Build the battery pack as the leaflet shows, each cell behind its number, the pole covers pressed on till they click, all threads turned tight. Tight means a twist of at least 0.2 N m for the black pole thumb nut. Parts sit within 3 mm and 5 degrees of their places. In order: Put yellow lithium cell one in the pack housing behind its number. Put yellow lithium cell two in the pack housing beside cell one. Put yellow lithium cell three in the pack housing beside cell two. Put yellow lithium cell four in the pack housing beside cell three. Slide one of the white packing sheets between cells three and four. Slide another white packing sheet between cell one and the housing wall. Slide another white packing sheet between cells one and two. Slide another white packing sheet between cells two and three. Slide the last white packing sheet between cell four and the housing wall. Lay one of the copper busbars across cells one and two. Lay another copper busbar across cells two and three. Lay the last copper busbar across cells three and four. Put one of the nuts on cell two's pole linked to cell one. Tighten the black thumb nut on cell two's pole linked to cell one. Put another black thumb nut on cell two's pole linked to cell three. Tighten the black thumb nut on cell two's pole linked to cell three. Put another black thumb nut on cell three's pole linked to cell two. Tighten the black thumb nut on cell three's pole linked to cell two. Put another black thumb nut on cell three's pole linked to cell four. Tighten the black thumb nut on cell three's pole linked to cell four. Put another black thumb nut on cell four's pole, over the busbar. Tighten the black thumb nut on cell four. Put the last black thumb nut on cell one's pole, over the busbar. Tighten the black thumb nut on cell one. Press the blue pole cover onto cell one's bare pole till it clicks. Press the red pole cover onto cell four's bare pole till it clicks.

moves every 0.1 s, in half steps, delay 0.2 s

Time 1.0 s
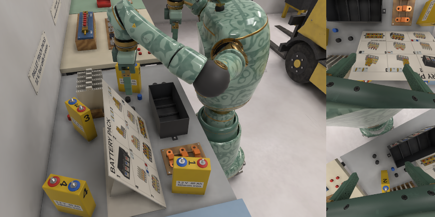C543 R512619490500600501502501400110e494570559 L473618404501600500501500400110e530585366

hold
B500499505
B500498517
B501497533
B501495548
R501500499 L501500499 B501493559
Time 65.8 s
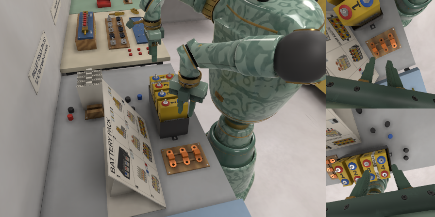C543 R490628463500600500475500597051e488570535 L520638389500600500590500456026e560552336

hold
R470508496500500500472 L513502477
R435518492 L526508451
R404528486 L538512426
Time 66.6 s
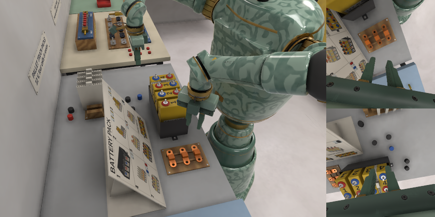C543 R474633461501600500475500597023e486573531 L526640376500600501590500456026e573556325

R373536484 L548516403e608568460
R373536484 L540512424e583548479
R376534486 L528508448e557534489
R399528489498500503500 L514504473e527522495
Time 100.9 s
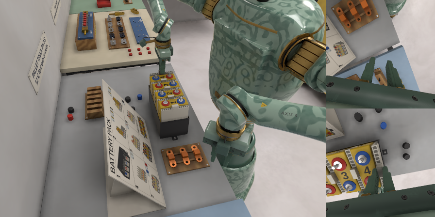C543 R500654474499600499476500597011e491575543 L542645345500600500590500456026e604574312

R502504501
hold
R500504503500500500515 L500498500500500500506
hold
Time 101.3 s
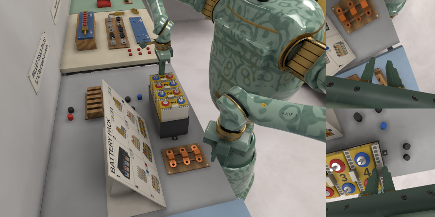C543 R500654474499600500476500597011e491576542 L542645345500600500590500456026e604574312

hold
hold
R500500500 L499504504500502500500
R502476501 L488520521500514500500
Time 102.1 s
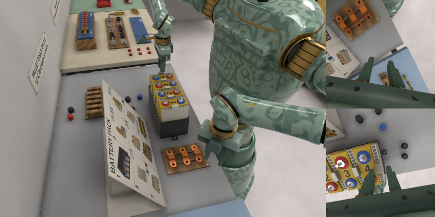C543 R499648474499600500476500597026e492574544 L538651351500600500582500443032e598574312

R416494577 L454582584500556500500
R409500586 L454582584500556503500
R406502589e542536543 L457578581500556503500
R406500589e531528532 L466562565500546500500
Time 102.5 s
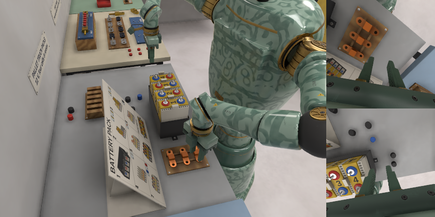C543 R484644488499600499476501597026e502576556 L528669369501600500552499415032e574581318

R405500591e519516518 L474544546502532501500
R404500590502500501500e508504506 L487522523502516501500
R406502589e497500498
R405500588e486494492 L500500500
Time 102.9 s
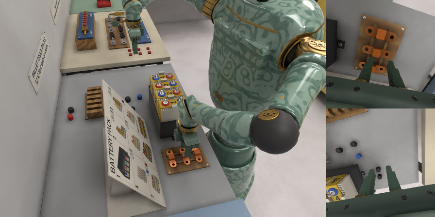C543 R464645507500600499476501597026e510582563 L522681381501600500525500403032e557591327

R409500586502500501500e477492484
R425500569
R447500547
R473498525
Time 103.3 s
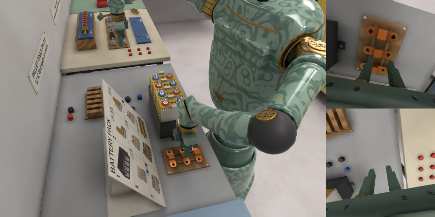C543 R444645525500600499476501597026e508581561 L522682382500600500524500403032e557592328

R491498508
hold
hold
hold
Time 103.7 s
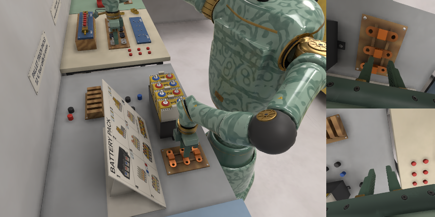C543 R439645530500600499476501597026e505580559 L522682382500600500524500403032e557592328

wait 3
R500500497
hold
R500498500
hold
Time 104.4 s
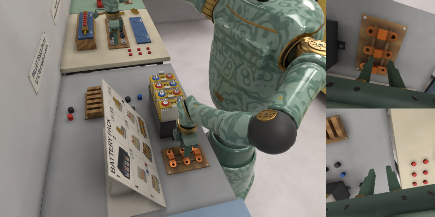C543 R439645529500600500476500597026e505580559 L522682382500600500524500403032e557592328

L503510505
L506528515500502500500
L508542516500504500500
L504544508
L502534504
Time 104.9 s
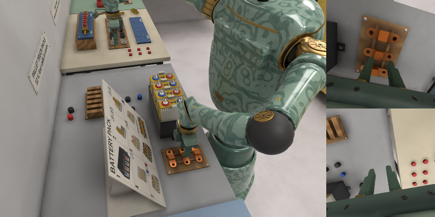C543 R439645529499600500476500597026e505580559 L522685383501600500524500403032e556594329

L502516501
hold
hold
hold
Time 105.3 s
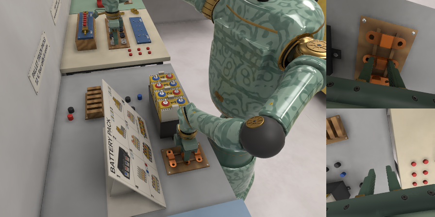C543 R439645529500600500476500597026e505580559 L523692385501600500522500403032e555599331

L501498498500500500468
hold
hold
hold
L500494500
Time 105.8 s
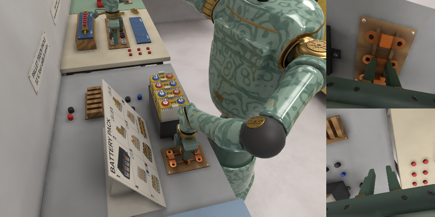C543 R439645529500600500476500597026e505580559 L523692384501600500522500403021e555599330

L500472503
L497442508
L492412517
L488394528
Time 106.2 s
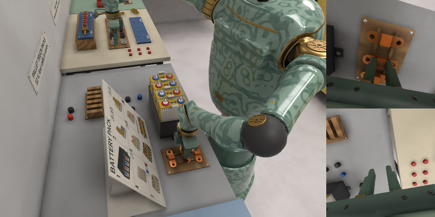C543 R438645529500600500476500597026e505580559 L523687385500600500523500403021e555598330

L486386534
L486384534500500500500
L486390534
L484400536
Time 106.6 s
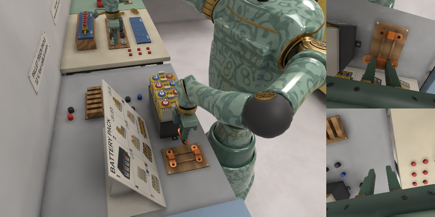C543 R438645530500600500476500597026e505580559 L520664390500600500523500403021e553583331

L480424545
L471452559
L460474580
L450488598
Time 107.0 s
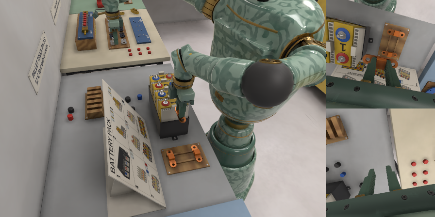C543 R439645529499600500476500597026e505580559 L515646399500600500523500403021e549568337

L449496603
L454500594
L466506565
L481510536
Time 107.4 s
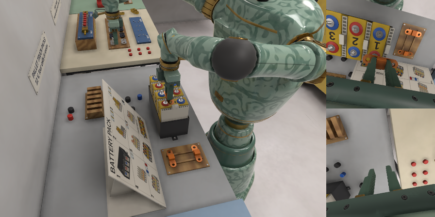C543 R438645530500600500476500597026e505580559 L505643420501600500523499403021e537565356

L493506515
L498502503
L500500500
hold
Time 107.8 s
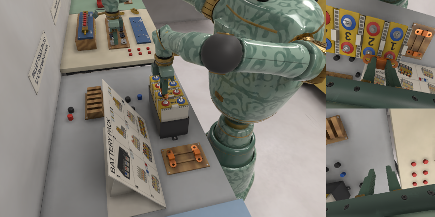C543 R438645529500600500476500597026e505580559 L501645427500600500523500403021e533567365

L500502500
L502510504500498500500
L502520507
L502524504500498500500
L502522501
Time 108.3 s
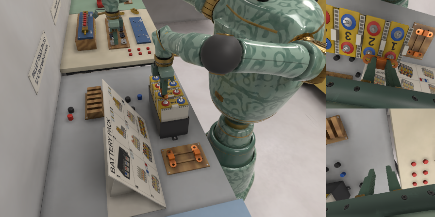C543 R439645530500600500476500597026e505580559 L501645427500600500523500403021e533568366

L502522501e496522499
L502520501
L500512500
hold
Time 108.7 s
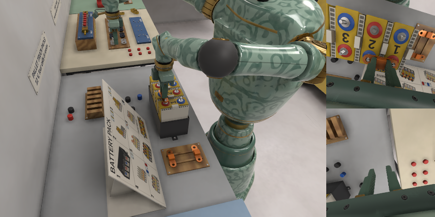C543 R439645530500600500476500597026e505580559 L501651428501600500524500403021e532572366

hold
L501502498500500500511
hold
L502500501
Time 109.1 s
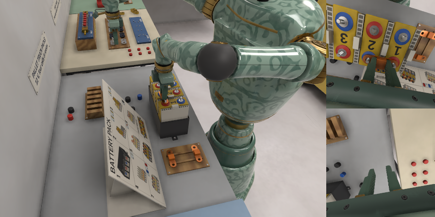C543 R439645530499600500476500597026e505580559 L501652428500600500524500403021e531573366

hold
L502488501
L504464498
L513454487
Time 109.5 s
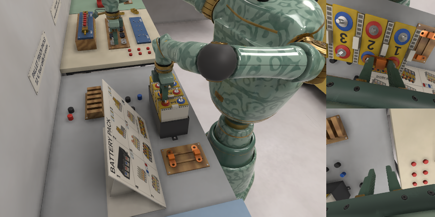C543 R439645529500600500476500597026e505580559 L501652428500600500524500403032e531573366

L526462467
L542480444
L558494421
L568504411
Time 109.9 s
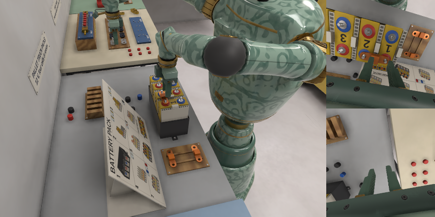C543 R439645530500600500476500597026e505580559 L505644423500600500524500403032e534567362

L571512411
L561530423
L547552438
L538574449e525558456
